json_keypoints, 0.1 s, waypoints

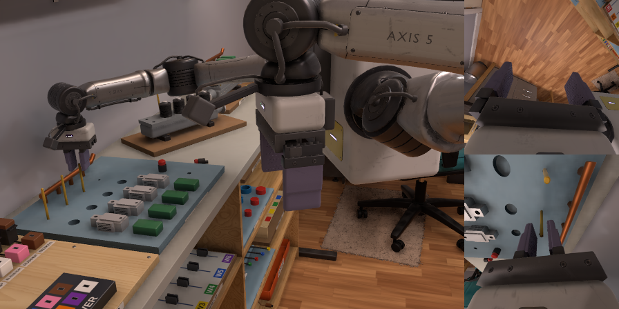R 640 -290 998, 0 0 -100, 98 -20 0, 22. L 283 440 1239, 0 0 -100, 0 -100 0, 94. Base. Camera 417 943 1476, -13 -92 -37, -99 16 -5
{"right": {"points": [639.9, -290.0, 1118.3, 619.2, -286.1, 998.3, 660.1, -294.6, 998.2]}, "left": {"points": [283.3, 439.9, 1358.7, 283.3, 382.9, 1238.7, 283.3, 496.9, 1238.7]}, "base": [0.0, 0.0, 0.000]}

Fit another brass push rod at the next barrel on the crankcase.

{"right": {"points": [639.9, -290.6, 1111.9, 619.2, -285.8, 992.0, 660.0, -295.0, 991.9]}, "base": [0.4, 0.5, 0.000]}
